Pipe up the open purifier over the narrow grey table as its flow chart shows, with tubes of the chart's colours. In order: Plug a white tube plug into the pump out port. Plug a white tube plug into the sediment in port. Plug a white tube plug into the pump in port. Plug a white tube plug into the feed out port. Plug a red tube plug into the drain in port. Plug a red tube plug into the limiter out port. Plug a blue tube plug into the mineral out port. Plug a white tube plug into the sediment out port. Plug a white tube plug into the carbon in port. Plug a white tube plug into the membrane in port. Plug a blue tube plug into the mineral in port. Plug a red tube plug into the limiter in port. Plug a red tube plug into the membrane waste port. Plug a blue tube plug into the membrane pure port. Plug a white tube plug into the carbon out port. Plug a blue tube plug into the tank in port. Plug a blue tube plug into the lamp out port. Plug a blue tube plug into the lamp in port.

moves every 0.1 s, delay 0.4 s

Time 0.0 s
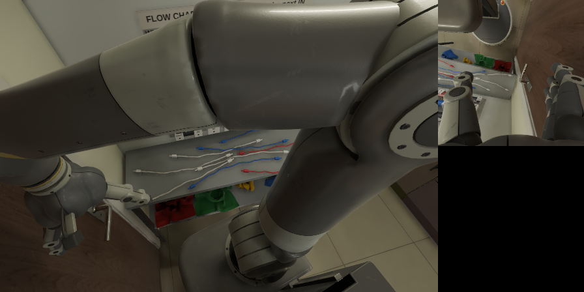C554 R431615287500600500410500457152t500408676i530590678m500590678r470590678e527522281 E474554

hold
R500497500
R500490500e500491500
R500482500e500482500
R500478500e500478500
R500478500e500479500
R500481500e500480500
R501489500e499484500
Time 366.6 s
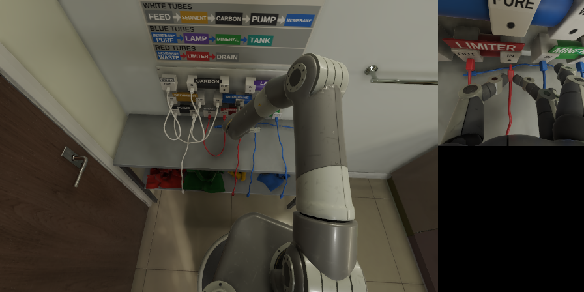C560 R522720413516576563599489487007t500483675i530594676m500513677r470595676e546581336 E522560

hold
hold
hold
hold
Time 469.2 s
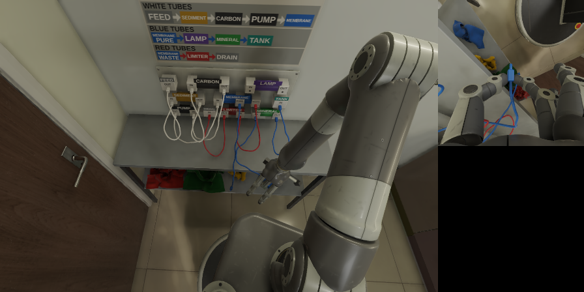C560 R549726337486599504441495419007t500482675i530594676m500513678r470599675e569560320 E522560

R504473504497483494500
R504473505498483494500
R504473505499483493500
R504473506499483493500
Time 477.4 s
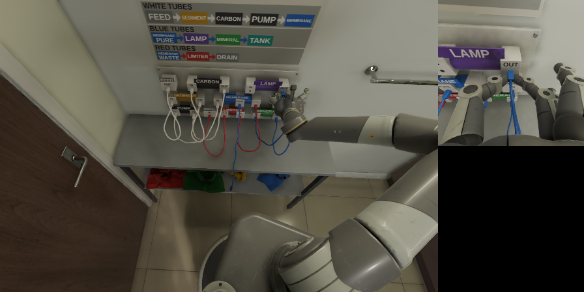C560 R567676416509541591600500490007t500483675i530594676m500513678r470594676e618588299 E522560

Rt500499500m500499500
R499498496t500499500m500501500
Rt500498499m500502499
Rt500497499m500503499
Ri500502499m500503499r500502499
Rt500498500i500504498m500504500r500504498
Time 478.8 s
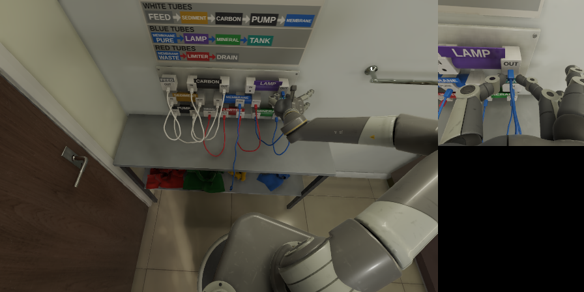C560 R567676415509541591600500490019t500478675i530615665m500520678r470612666e618587299 E522560

R499487484497500500500
R498480476496500500500
R498476471494501501500r500504496
R498475469490504501500r500503497e483449479
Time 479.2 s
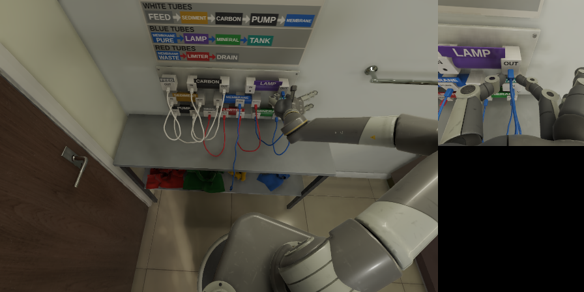C560 R567676415509541591600500490020t500477676i530624658m500520678r470624658e618587299 E522560

R496478470487506500500e473446483
R495486474486509500500e463449492
R494492478485511500500t500497500m500503500e457454500
R494495480485512500500r500503497e456459501
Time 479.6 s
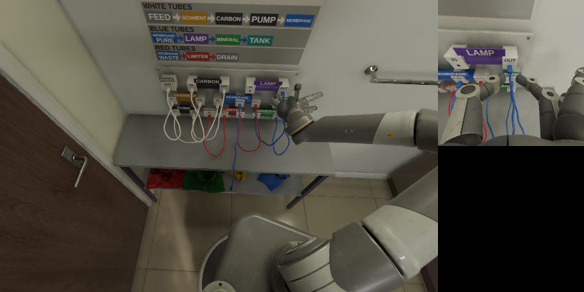C560 R566667403510548587599500489020t500477676i530625657m500520678r470621660e616574292 E522560

R495495481485513501500m500503500e458466500
R495495481485513502500e463473499
R494497481486513503500r500503497e470480500
R493500480487514503500r500503497e477488503
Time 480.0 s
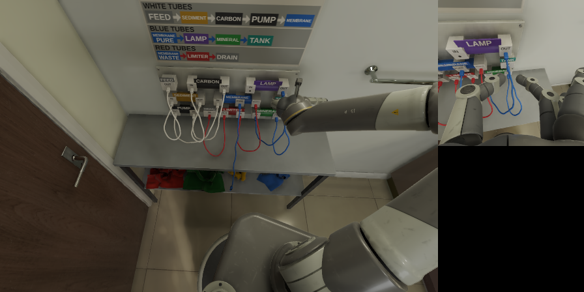C560 R564661391521565573597497475022t500476676i530625657m500521678r470620661e602552287 E522560

R493503480487514503500r500503497
R491507481487514504500r500503497
R491509481489515505500
R490512480490516506500r500505496
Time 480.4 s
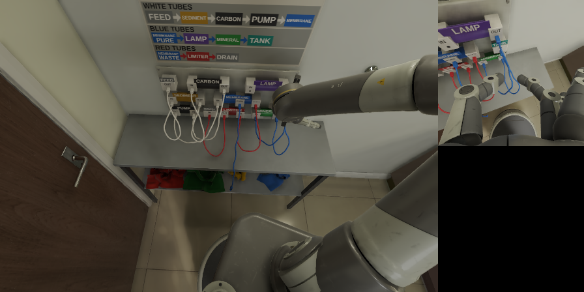C560 R562660382531579553590494458026t500474676i530625657m500523678r470618663e587540287 E522560

R490513480491516506500
R489516480491516506500
R489518480492516507500r500505496e503510514
R489519480493516507500r500505496e505511513
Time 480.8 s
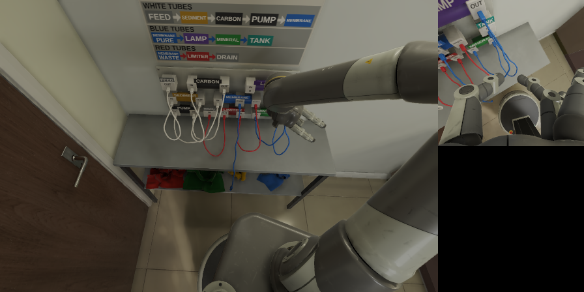C560 R559663374534587534581491442026t500474676i530625657m500524678r470616665e581539290 E522560

R488520480494516507500
R487522480495516507500
R487523480496516507500r500502498
R488524479496517507500
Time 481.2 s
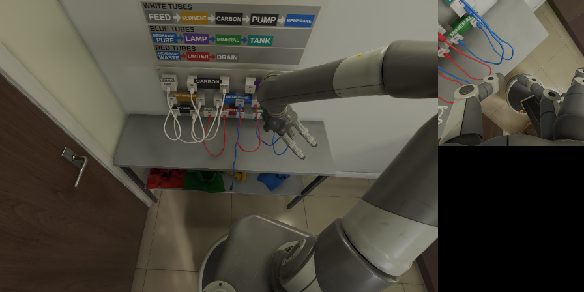C560 R554671363531594513563490423026t500474676i530624657m500524678r470622660e580542295 E522560

R488525479497517507500
R487526479498516508500
R486526478498516508500e510513507
R487526478498517508500e511513507
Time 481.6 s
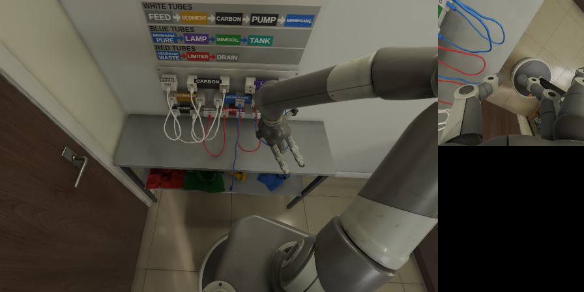C560 R548681354522598499543490410026t500474676i530624657m500524678r470623659e581546300 E522560

R488526479499517508500e509512506
R488526479500517508500e508511506
R487526479500516508500e508512506
R488527480500516509500
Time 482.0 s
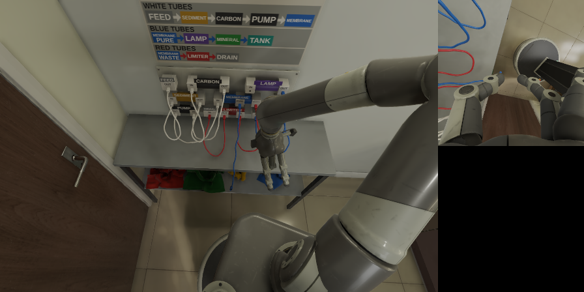C560 R541693344509599492519490402026t500474676i530624657m500524678r470623659e583551304 E522560

R490528481500516509500
R492529483501516509500
R492528485501514509500
R494522489501511508500
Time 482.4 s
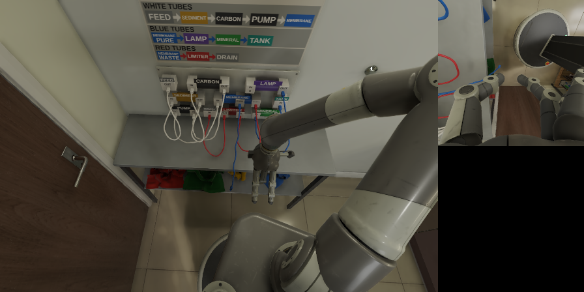C560 R535705335495599491494490401026t500474676i530624657m500524678r470623659e587556308 E522560

R497518492501508507500
R498517494501507506500e487505513
R498516493500507505500e491508512
R498515494500506505500e520521502
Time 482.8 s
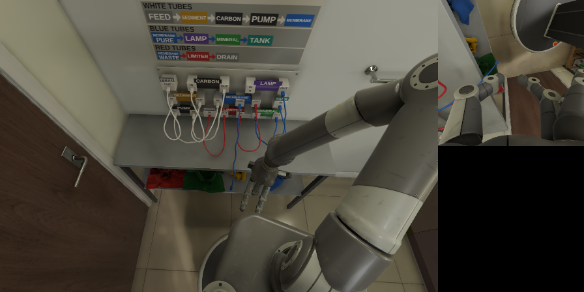C560 R531717328480598494473489404026t500474676i530624657m500524678r470623659e588562312 E522560

R500515496501506505500e543532492
R501514499502506505500e547536486
R499514499502506505500e543536484
R499520499502507508500e545544480
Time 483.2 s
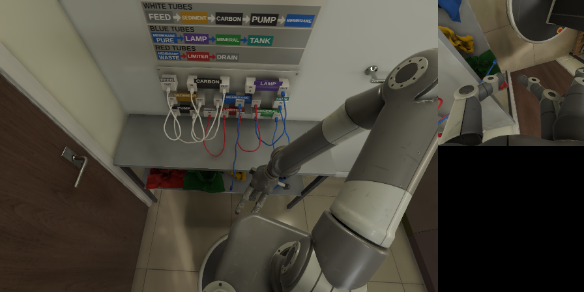C560 R530725325471596497464486408026t500474676i530624657m500524678r470623659e585566317 E522560

R502529500502509511500e553560470
R506535503502511514500e551566463
R508538507502511516500
R506541510503510516500
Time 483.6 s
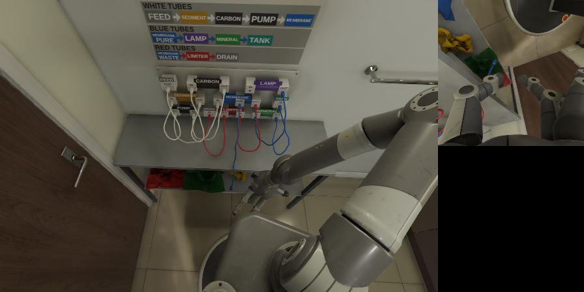C560 R529732324463593502456485411026t500474676i530624657m500524678r470623659e603581313 E522560

R504545511503509515500
R499547513503509514500
R491548516503509513500
R484542516503507510500
